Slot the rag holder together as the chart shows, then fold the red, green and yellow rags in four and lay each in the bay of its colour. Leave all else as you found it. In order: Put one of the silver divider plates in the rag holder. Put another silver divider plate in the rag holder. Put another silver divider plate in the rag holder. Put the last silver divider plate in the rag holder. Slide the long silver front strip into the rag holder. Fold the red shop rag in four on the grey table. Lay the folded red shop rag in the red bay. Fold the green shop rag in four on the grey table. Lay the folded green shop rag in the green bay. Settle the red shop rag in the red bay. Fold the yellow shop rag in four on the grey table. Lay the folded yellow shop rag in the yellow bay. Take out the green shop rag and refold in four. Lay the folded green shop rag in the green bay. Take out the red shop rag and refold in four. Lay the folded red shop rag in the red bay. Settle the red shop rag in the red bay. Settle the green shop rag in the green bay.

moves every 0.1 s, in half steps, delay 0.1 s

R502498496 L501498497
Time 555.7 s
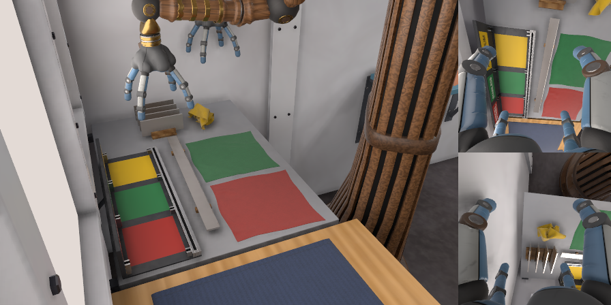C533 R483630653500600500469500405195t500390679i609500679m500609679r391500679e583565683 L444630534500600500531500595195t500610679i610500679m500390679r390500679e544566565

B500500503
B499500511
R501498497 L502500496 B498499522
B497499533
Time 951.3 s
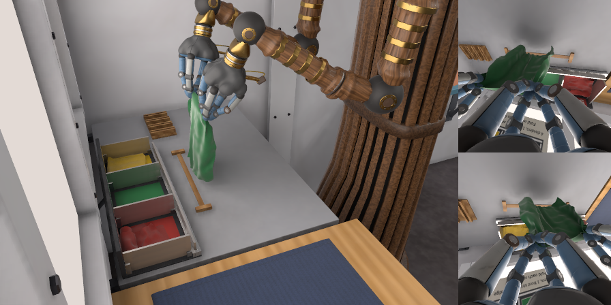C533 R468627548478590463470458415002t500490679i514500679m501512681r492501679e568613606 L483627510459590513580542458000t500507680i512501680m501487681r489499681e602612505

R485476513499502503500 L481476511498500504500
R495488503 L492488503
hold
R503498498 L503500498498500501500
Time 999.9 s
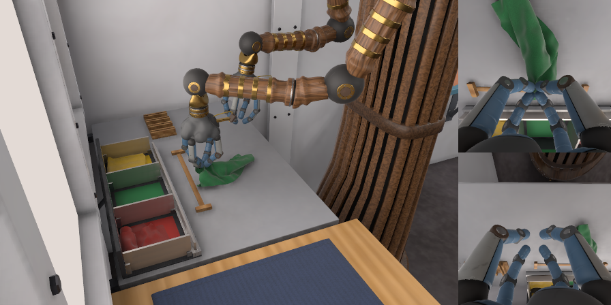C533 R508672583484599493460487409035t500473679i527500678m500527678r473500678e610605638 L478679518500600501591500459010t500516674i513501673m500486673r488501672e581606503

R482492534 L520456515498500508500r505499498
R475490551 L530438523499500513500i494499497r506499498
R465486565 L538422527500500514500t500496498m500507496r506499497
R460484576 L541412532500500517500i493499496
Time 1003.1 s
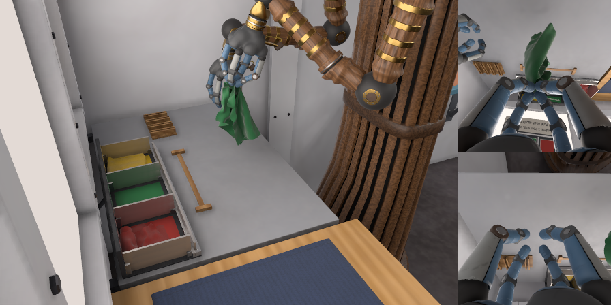C533 R493667609484599493460487409035t500473679i527500678m500527678r473500678e605607635 L504620546465594498586531459009t500515675i513501674m500487674r488501673e604612505

hold
hold
hold
hold
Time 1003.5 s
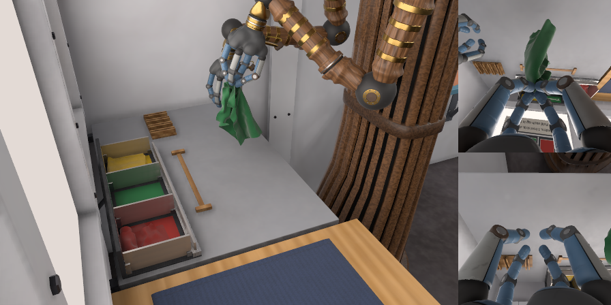C533 R493667609484599493460487409035t500473679i527500678m500527678r473500678e605607635 L504620546465594498586531459009t500515675i513501674m500487674r488501673e604612505

hold
hold
hold
hold
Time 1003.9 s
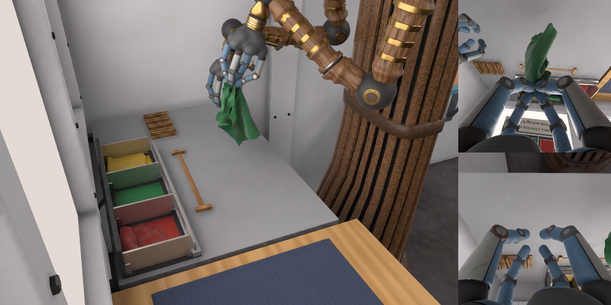C533 R493667609484599493460487409035t500473679i527500678m500527678r473500678e605607635 L504620546465594498586531459009t500515675i513501674m500487674r488501673e604612505

hold
hold
hold
hold
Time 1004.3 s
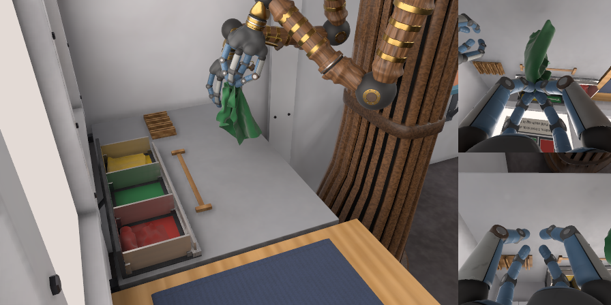C533 R493667609484599493460487409035t500473679i527500678m500527678r473500678e605607635 L504620546465594498586531459009t500515675i513501674m500487674r488501673e604612505

hold
hold
hold
hold
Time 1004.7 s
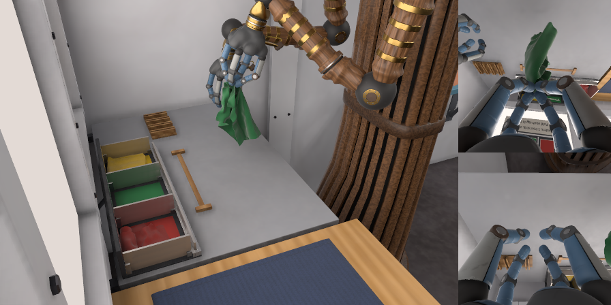C533 R493667609484599493460487409035t500473679i527500678m500527678r473500678e605607635 L504620546465594498586531459009t500515675i513501674m500487674r488501673e604612505

hold
hold
hold
hold
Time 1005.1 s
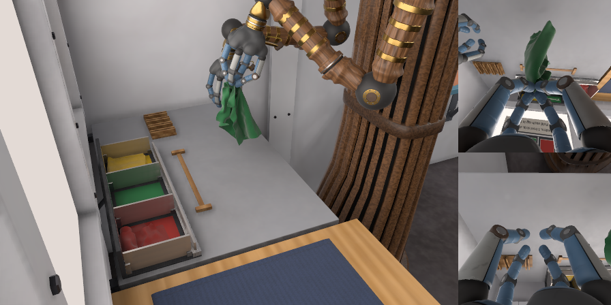C533 R493667609484599493460487409035t500473679i527500678m500527678r473500678e605607635 L504620546465594498586531459009t500515675i513501674m500487674r488501673e604612505

hold
L491500494
L474500486
L450500476
